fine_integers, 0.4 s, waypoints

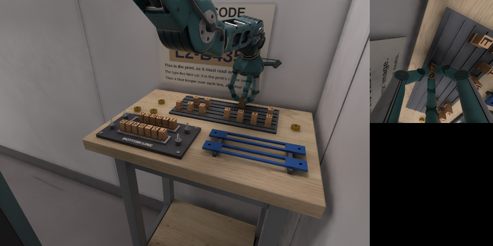R 582 291 46, 1 8 -100, -81 -59 -5, 16, tips 0 -13 152, 15 9 153, -15 9 153. Base. Camera 114 -286 354, 34 80 -50, 92 -40 -1
58248,29074,4565,-27360,13918,396,1570,0,-1321,15157,1532,885,15281,-1520,877,15286,0,0,0

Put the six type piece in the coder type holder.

58248,29082,5648,-27356,13919,397,62,0,-762,14889,154,155,14588,-161,80,14598,0,-1,1
